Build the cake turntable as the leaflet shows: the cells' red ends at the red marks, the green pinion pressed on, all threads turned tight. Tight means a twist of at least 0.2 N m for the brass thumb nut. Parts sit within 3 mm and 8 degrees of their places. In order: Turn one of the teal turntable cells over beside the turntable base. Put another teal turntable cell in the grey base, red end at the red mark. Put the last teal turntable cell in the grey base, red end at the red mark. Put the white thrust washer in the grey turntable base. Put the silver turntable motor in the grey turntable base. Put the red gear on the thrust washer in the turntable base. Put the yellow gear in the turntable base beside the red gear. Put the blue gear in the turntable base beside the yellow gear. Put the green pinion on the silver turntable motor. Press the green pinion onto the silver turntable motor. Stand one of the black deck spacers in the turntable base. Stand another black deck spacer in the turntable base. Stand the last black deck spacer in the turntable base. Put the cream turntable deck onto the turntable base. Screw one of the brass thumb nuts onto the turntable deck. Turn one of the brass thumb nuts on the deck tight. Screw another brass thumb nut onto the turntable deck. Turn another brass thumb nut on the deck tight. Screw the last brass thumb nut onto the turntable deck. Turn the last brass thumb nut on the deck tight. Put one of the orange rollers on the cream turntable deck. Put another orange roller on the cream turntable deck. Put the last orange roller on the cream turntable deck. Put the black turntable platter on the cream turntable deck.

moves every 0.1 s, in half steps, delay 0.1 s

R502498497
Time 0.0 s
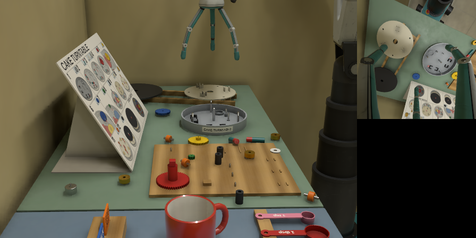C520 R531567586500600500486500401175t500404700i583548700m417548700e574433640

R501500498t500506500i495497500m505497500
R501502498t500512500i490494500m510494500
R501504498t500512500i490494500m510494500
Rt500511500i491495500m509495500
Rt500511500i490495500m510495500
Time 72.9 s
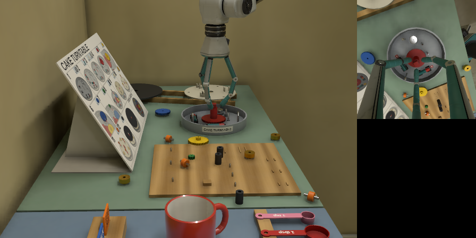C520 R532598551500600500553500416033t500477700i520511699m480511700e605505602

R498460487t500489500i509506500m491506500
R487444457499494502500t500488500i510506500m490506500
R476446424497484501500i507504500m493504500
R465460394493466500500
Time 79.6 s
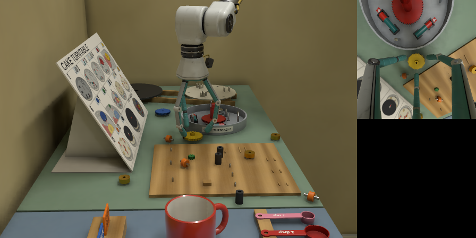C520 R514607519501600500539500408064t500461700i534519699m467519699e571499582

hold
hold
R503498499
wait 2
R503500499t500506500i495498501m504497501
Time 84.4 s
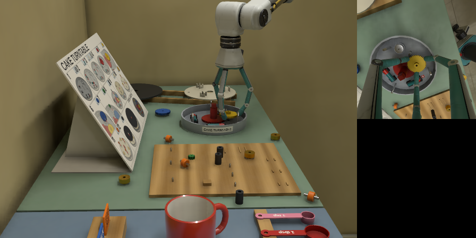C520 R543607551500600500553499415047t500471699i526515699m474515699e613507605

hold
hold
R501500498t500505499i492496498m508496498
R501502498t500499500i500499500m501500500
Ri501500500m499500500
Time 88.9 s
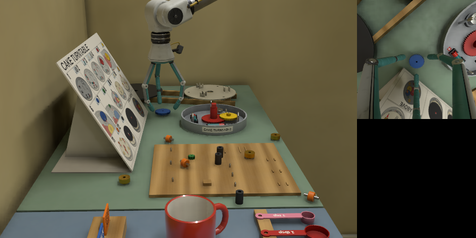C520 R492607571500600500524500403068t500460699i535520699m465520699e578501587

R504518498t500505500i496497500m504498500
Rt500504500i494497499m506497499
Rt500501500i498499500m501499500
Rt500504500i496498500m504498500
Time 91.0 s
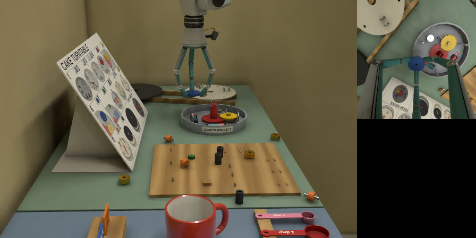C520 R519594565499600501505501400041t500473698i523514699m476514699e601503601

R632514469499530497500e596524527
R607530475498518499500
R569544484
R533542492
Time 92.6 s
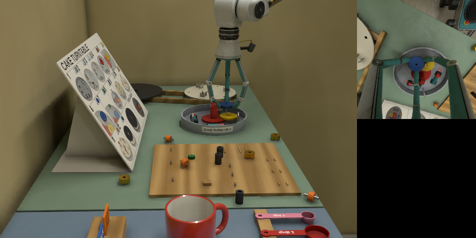C520 R542602560500600500488500401041t500473698i523514699m476514699e619506606

hold
R501502498
R501508498
R501512498
R501512498
Rt500508499i488492496m514492496
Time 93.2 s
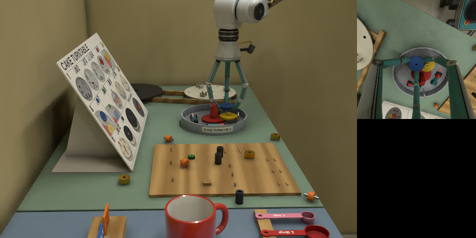C520 R542603560500600500488500401041t500473698i523514699m476514699e618506606

R503502499
hold
hold
hold
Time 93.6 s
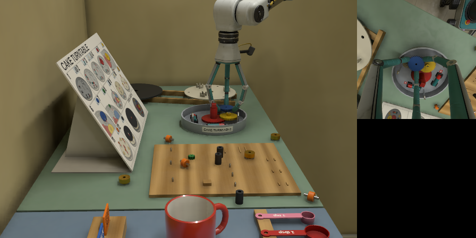C520 R542604560500600500488500401041t500472699i523513699m477513699e618506606

R503500499t500507498i491495497m510494497
R501502498t500502499i497498499m503498499
R501504498t500499500i501500500m499500500
R501500498t500499500i501500500m499501500
R503490499t500498500i501501500m499501500
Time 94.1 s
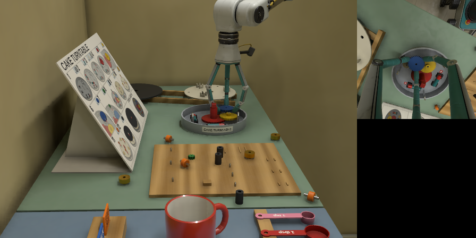C520 R542605560500600500488500401043t500471699i524513699m476514699e618506606

R503478499t500497500i502501500m498501500
R503470499t500496500i503502500m497502500
R501468498i503502500m497502500
R502478497
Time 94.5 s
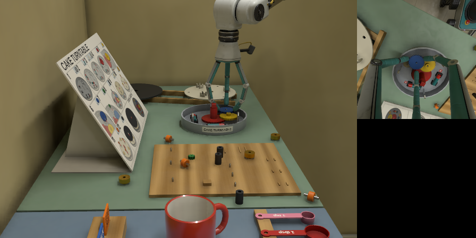C520 R542603560500600500488500401049t500468699i527515699m474515699e619506606

Ri501501500m498501500
Ri501501500
R503496499
hold
hold
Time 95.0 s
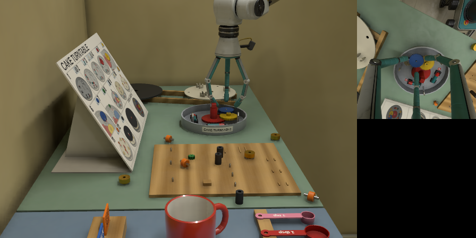C520 R542600560500600500488500401054t500467699i529516699m471517699e619506606

R501478498t500504500i496498500m504498500
R500454493e504504500
R492426474t500504500m504498500e492506498
R485414448t500504500i497498500m503498500e465498492
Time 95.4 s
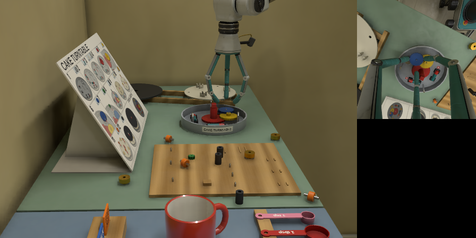C520 R542597560500600500488500401048t500470699i526515699m474516699e620506606

R470426416t500509498i488493497m511493497e427490481
R461450389501498498500t500500501i499500500m501499500
R452474372501496498500t500507499i491495498m509495498
R453490367501494498500t500497501i505503502m496502502
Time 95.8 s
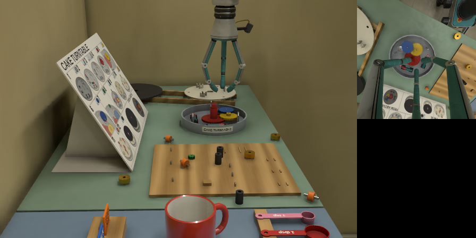C520 R536585546500600500488500401035t500475699i520511698m480512698e610505604

R454496366500492500500
R454498366499492502500m494503502
R454498366499492502500
R454498366
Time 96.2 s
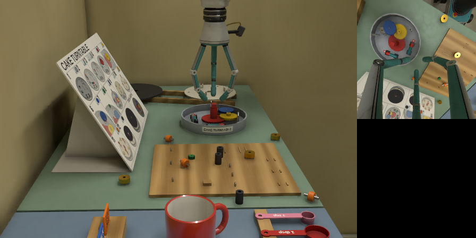C520 R528584523500600501493501400040t500474699i523513699m477513700e588500594

R452496365500494500500e394472409
R453498367498494499500e402472404
R453508370497494501500e409476399
R458526378499496502500
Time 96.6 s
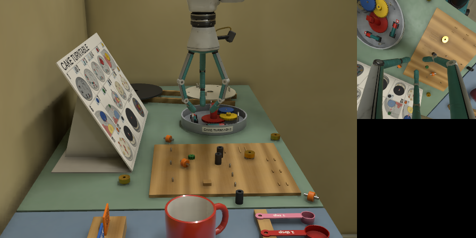C520 R519584500501600501496501400040t500474699i523513699m477513700e568495578

R468560403
R480590434
R490596466
R497578486
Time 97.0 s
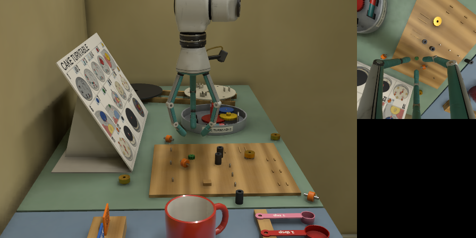C520 R513595485501600501498501400040t500474699i523513699m477513700e556495562

R500546496
hold
hold
hold
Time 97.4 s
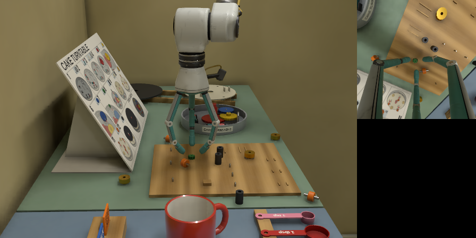C520 R513604484500600501498501400040t500474699i523513699m477513700e554500559

hold
R503508502t500504500i496497500m505497500
R501518506497500501500
R501528506t500504500i496498500m505497500
R500526504t500504500i496498500m505497500e500506500
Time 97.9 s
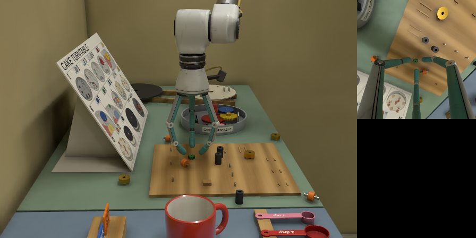C520 R513605484500600500498500400033t500477699i520511699m481511700e554501560

R502518501t500504500i496498500m505497500
R503508499t500504500i496498500m505497500
Rt500504500i496498500m505497500
Rt500504500i496498500m505497500
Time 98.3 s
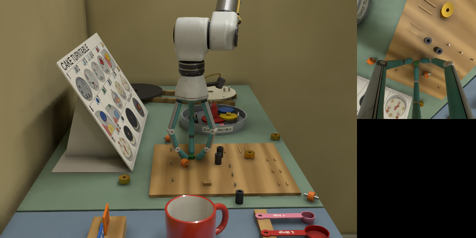C520 R512609485500600499498499400022t500482699i515509699m486508700e554502560

Rt500504500i496498500m505497500
Rt500504501i496497500m505497500
Rt500504500i496497500m505497500
Rt500501500i499499500m502499500
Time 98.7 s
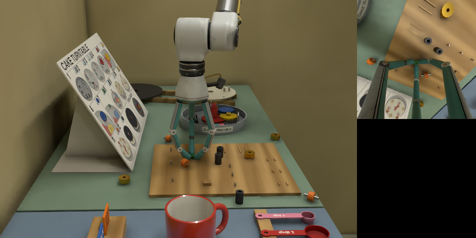C520 R512609485500600499498499400011t500486699i511506700m492504700e554502560

Rt500504498i494497497m507496497
Rt500507497i491495496m510495495
R503490499
R501472498m508495497
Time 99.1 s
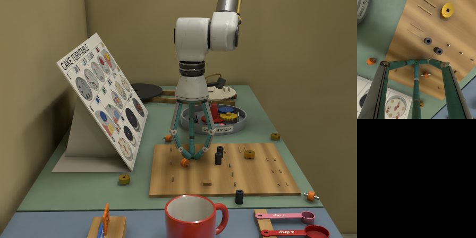C520 R513609485500600499498499400008t500487699i510506699m493504700e554502560

R502442504t500506498m507495497
R507414516
R516406543500498500500
R529420579500494500500
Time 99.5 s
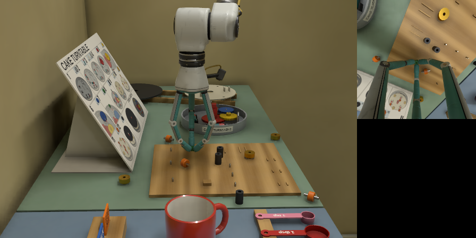C520 R513602486500600499498499400008t500488699i510506699m494504699e555499562

R536448609501486498500
R541472628501474498500
R542488634501464498500
R543494632502456501500
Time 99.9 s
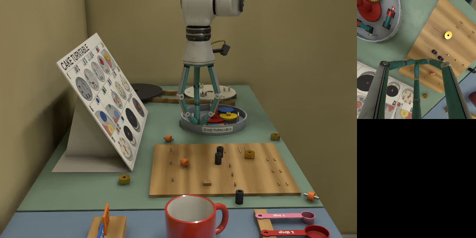C520 R518591502500600499505499400008t500488699i510506699m494504699e567497577

R545498633502454501500
R543498632502454501500
R544498635501454498500i493494497m507494497
R543498632501454498500
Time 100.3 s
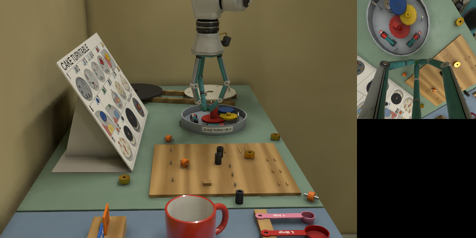C520 R524591525499600499530499405008t500488699i510506699m494504699e585500593

R543498632501456498500
R543498632502458501500e615522545
R541508628502466501500e607522536
R540528618502478501500e592520526
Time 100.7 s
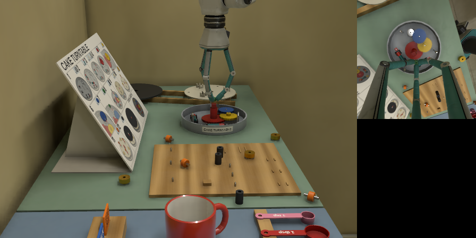C520 R531591548500600499554499416008t500487699i510505699m493503699e604503602

R530546592e562514514
R519556556
R510548525
hold
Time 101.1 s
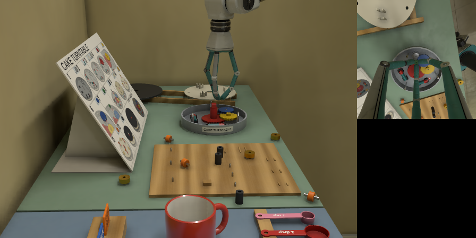C520 R537598565500600499562499421008t500487699i510505699m493503699e617506606

R503510499
hold
hold
hold
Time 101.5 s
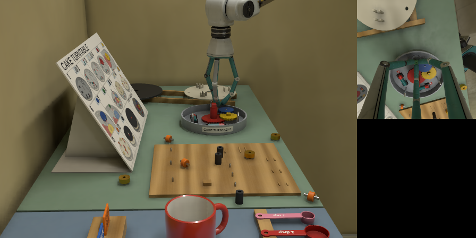C520 R537602566500600500562500421008t500487699i510505699m493503699e617506606

R502502497
R501508494
R501512494
R500512496
hold
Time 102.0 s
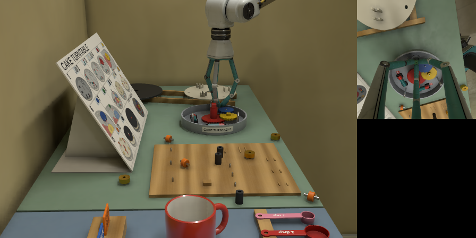C520 R537603565500600500562500421008t500487699i510505699m493503699e616506606

hold
hold
R503502499t500503499i496498499m504497499
R503504499t500501500i500500501m501500500
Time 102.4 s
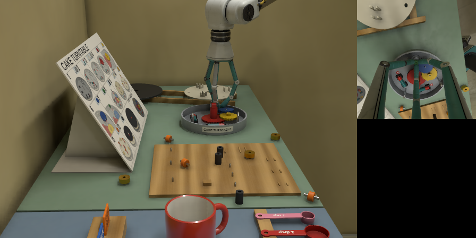C520 R537604565500600500562500421008t500487699i510505699m493503699e616505606

Rt500499500i501501500m499501500
R501502498t500499500i502501501m499501500
R501492498t500498499i503502500m498501499
R503480499t500498500i504502501
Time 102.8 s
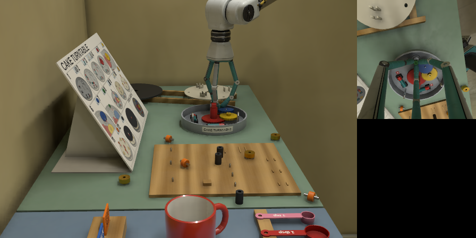C520 R537604565500600500562500421011t500485699i510506698m492504700e616505606

R503478499t500496500i505503501m497502500
Rt500498500m494504500
hold
Rt500501500
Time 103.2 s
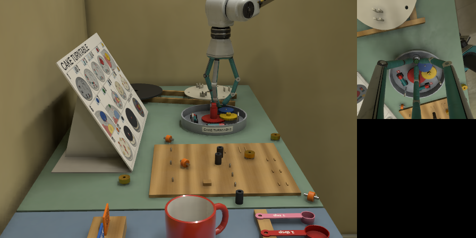C520 R537602566500600500562500421020t500482699i515508699m488506699e617505606

hold
hold
R503500499t500504500i496498500m504498500
R503500502
R505502503t500504500i496497500m504498500
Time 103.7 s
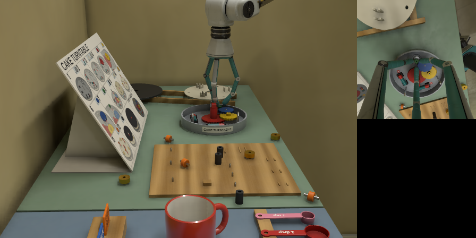C520 R537602566500600500562500421018t500485699i513508700m487508699e617505606

Rt500504500i496497500m504498500
Rt500504500i496497500m504498500
Rt500504500i495498500m504498500
R501496498t500504500i495498500m504498500
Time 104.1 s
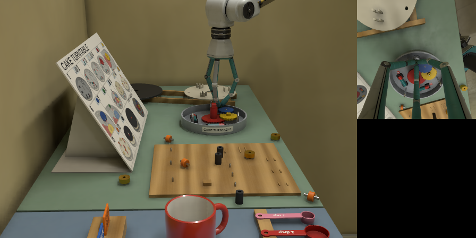C520 R537602566500600500562500421007t500490699i508504700m492505699e617505606

Rt500504500i495498500m504498500
Rt500504500i496498500m504498500
Rt500504500m504497500
R503498499t500504499i493496497m506496498
Rt500505498i492495497m507496497
Rm507496497
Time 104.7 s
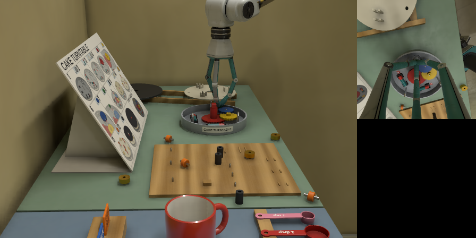C520 R537602566500600500562500421000t500494699i504503700m495503700e617505606

Ri492495497
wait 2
R503504499
R503510499
R503516499
R503520499
hold
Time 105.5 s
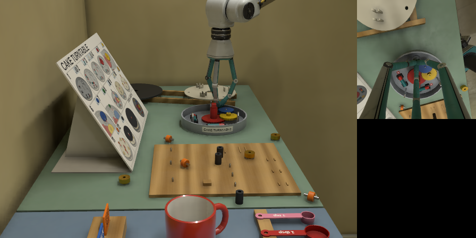C520 R537603566500600500562500421000t500494699i504502700m495502700e617505606

Rm506497498
Rt500512496i484492494m514493494
Rt500527488i466482482m533482482
Rt500540478i451473466m548473467
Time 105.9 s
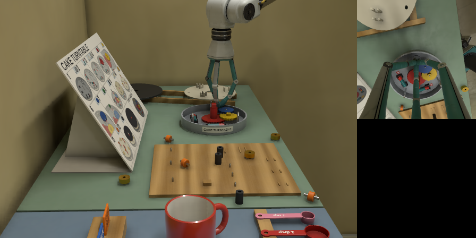C520 R537603566499600500562500421000t500494700i504502699m495502699e616505606

R503516499t500541477i450472464m549473465
Ri451472465
hold
hold
R504500498t500535481i456475471m543476471
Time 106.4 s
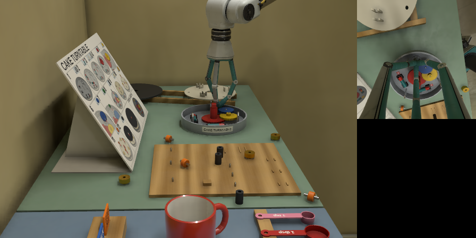C520 R537603566499600500562500421000t500495698i503502698m496501698e616505606

R504484498t500516491i478487487m522488487e504506500
R504468498t500492499i505503499m495504499e511506502
R504454498t500483502i516509501m486509501e511506502
R504460498i515509502m486509502e509506501
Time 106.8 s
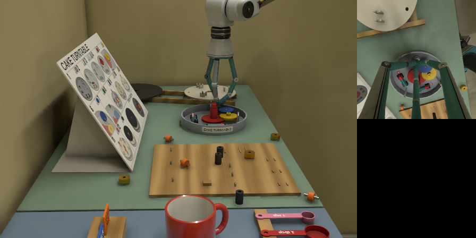C520 R537601566500600500562500421001t500492697i505502697m494502697e617506606

Re504504500
hold
hold
hold
R501480494t500495500i505503500m496503500
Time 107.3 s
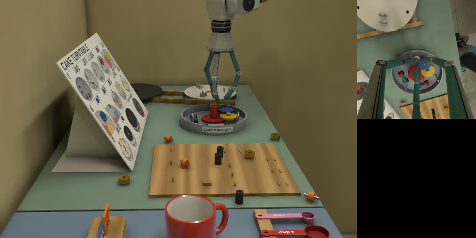C520 R537597566500600500562500421030t500479700i518511700m481510699e619506606

R500462481t500494500m495504500
R498454447t500495500
R496462411500504500500i502501500m498501500
R491476382500508500500
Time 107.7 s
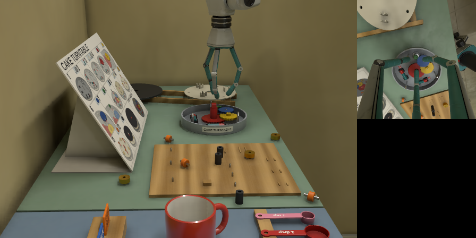C520 R537593563500600500561500421041t500473700i523513700m477514699e618506606

R490488367501514498500
R491496363500518500500
R492498361500520500500
R491498363498522499500
